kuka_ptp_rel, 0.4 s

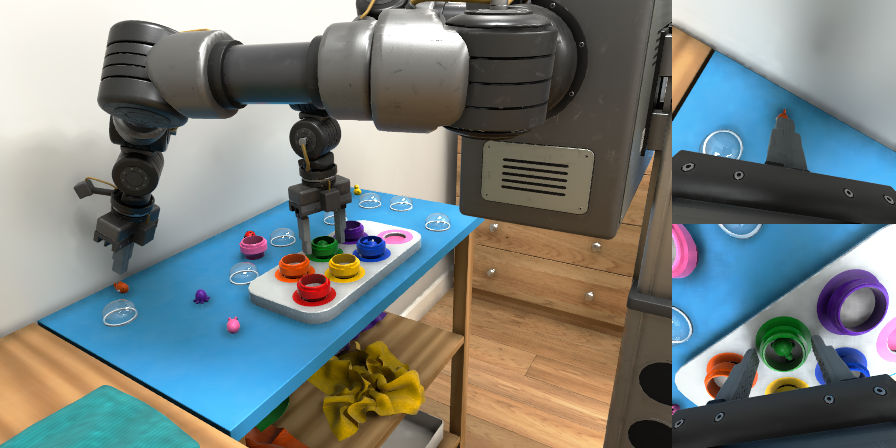R joints 98 -6 -117 92 -62 7 29, 468 15 50, 0 0 -100, -37 -93 0, 66. L joints 93 20 -122 62 -52 -6 -28, 733 283 56, 40 11 -91, 27 -96 0, 0. Torso joints 700. Base. Camera -100 757 475, 54 -75 -39, -82 -56 -6

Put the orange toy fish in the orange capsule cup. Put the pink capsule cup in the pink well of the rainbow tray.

R: PTP_REL {A1 3.34, A2 0.63, A3 1.86, A4 1.86, A5 -1.24, A6 2.55, A7 1.14}
L: PTP_REL {A1 -0.36, A2 -0.11, A3 -0.09, A4 -0.32, A5 0.30, A6 -0.04, A7 -0.11}
L: GRIP(0.1)
SET_torso({t1 3.2})
